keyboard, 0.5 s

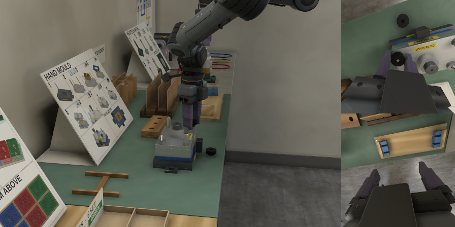R 139 252 1670, 0 100 0, 14 0 99, 94. L 68 444 1279, 1 100 0, -58 0 -81, 34. Base. Camera 536, 0 31 95, 100 -1 0

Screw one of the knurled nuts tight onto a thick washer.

L> a1 q23 z7
